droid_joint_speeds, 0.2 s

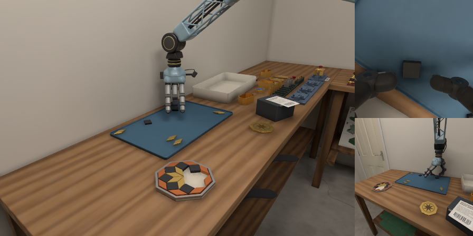R joints 32 68 19 63 -20 53 -120, 852 -317 37, -1 3 -100, -31 95 4, 43, tips 0 -34 158, 30 124 157, 0 32 160, -30 123 159. Torso joints 578. Camera 515 715 445, 28 -87 -41, -96 -30 -2

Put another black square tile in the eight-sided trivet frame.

[-0.02, 0.09, -0.03, -0.07, 0.02, -0.02, 0.10, 0.78, 0.000, 0.032, -0.004, 0.000, 0.000, 0.000, 0.000, -0.028, 0.001, 0.000, 0.000, 0.000, 0.000]
